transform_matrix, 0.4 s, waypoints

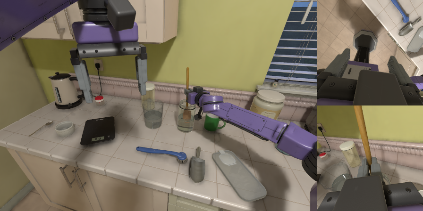R 745 -400 232, 99 -4 -17, -4 -100 0, 10. L 423 -39 431, 0 0 -100, 0 -100 0, 94. Head -19 30. Camera 136 -30 558, 82 -28 -51, -33 -95 0
right matrix: 0.167 -0.040 0.985 0.745 -0.006 -0.999 -0.040 -0.400 0.986 0.001 -0.167 0.232; gripper: 0.010
left matrix: 1.000 0.000 0.002 0.423 0.000 -1.000 0.000 -0.039 0.002 0.000 -1.000 0.431; gripper: 0.094
head: -0.332 0.530

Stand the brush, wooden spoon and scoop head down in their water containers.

right matrix: 0.213 -0.041 0.976 0.746 -0.009 -0.999 -0.039 -0.401 0.977 -0.001 -0.213 0.185; gripper: 0.001
left matrix: 1.000 0.000 0.002 0.422 0.000 -1.000 -0.001 -0.039 0.002 0.001 -1.000 0.431
